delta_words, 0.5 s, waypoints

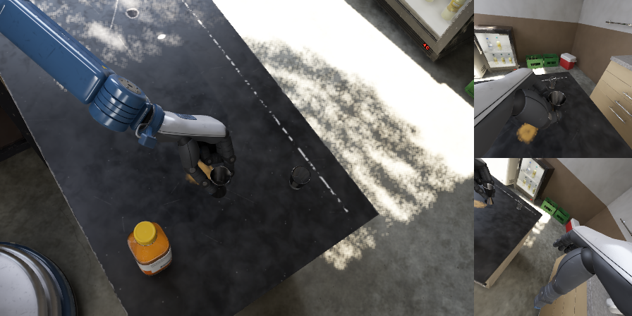R 89 723 -113, 0 100 0, 84 0 55, 136, tips 21 -15 175, 30 148 177, 6 149 178, -18 150 173, -40 147 146. L 55 855 333, 35 77 -53, -85 1 -53, 4, tips 22 -49 177, 22 -83 178, 9 -65 89, -14 -60 79, -31 -60 72. Camera 987, 10 90 41, 99 -11 0

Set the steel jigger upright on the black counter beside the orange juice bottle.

R right 0 tipaway 0 L left 169 down 48 near 26 cw 13 close 4t501487496i502512496m500500500r500500500l501500500
